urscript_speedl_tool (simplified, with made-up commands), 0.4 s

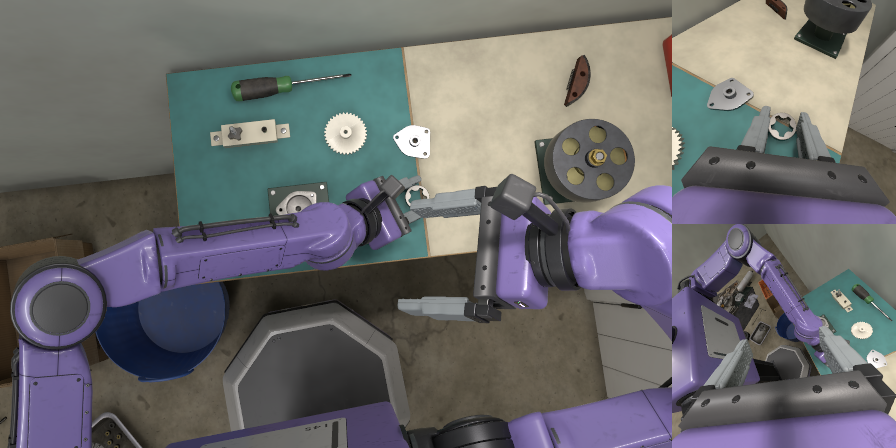R 83 571 19, -77 64 -2, 16 22 96, 94. L 127 899 128, 71 61 35, 45 -1 -89, 39. Camera 930, -1 100 9, 100 1 0

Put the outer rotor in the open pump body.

right: speedl(in_tool([0.000, 0.000, 0.000, 0.00, 0.00, 0.00]), a=5)
right: rq_move(0)
left: speedl(in_tool([0.015, -0.041, -0.133, 0.42, 0.00, -0.32]), a=5)
left: rq_move(177)
